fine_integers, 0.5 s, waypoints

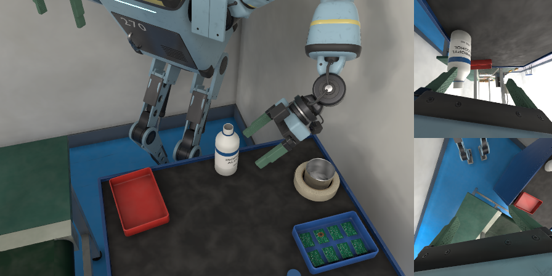R 432 14 1227, 0 0 -100, 0 100 0, 110. L 397 513 1012, 59 -53 -61, 76 61 20, 110. Camera 978 713 1699, -59 -33 -74, -49 87 0
43198,1354,122726,-13,-31410,-6,11000,39677,51304,101243,10652,19704,-2570,10969

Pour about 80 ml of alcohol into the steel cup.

43193,1357,122725,-11,-31413,-5,11000,35050,49592,101363,11236,19968,-5095,10969
